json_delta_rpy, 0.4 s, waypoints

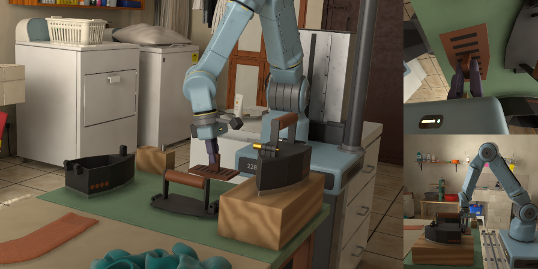R 429 -59 95, -1 25 -97, 100 4 0, 11. Base. Camera 1660 542 467, -87 -45 -22, -47 88 6

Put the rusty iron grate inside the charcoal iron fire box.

{"arm": {"position": {"x": 29.3, "y": -78.7, "z": 52.8}, "rotation": {"roll": 1.4, "pitch": -1.2, "yaw": -25.4}, "grip": 0.00}, "base": {"forward": 0.0, "left": -0.2, "turn_left": 0.0}}
